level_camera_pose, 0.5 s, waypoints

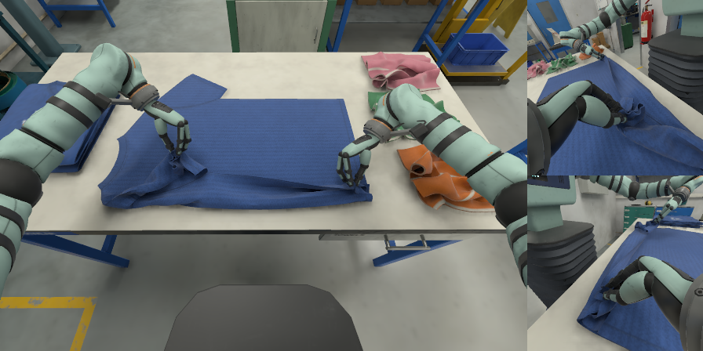R 212 461 256, 0 71 -71, -100 0 -1, 0, tips 13 29 105, 18 42 106, 3 42 105. L -207 421 319, 0 85 -52, -100 1 1, 0, tips 14 -31 105, 18 -43 106, 6 -43 105. Base. Head 0 49. Camera 1301, 0 86 51, 100 0 0
R553615314500571429400500499000t500500500i500500500m500500500 L448605330500585448400501501000t500500500i500500500m500500500 B500500500 E500500

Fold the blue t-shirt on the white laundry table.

R553617320500571430400500499000t504533483i498479489m501491495 L448611341499588453400500502000t504467483i498520489m498510494
